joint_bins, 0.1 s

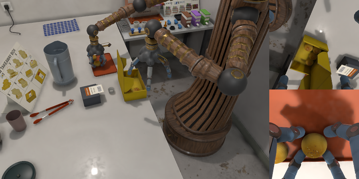R joints 37 65 -87 62 66 -81 -21, 813 -307 772, 0 0 -100, 67 74 0, 60, tips 0 -39 179, 40 0 179, 0 40 179, -40 0 179. L joints 58 80 -83 124 87 -98 -45, 566 232 1047, 0 -6 -100, 33 94 -5, 195, tips 0 109 179, 110 0 179, 0 -110 179, -110 0 179. Torso joints 348. Base. Camera 876 1126 1836, -18 -70 -69, -97 25 0

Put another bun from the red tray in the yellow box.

128 128 128 128 128 128 128 67 128 129 128 128 128 128 128 128 128 129 128 128 128 128 128 128 128 128 128 255 128 128 128 128 128 128 128 128 128 128 128 128 128 128 128 128
